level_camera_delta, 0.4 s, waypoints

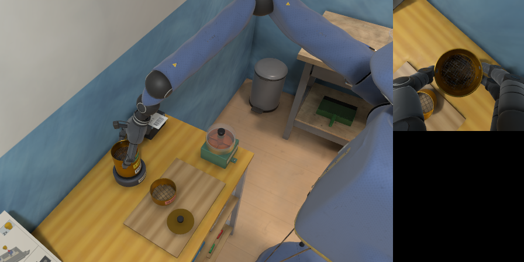R -263 1029 775, -41 91 -6, -15 -1 99, 93, tips 0 -59 177, 15 56 178, -15 57 178. Camera 1999, 0 76 65, 100 0 0

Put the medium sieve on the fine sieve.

R500500500500500500518t500490500i500511500m500510500
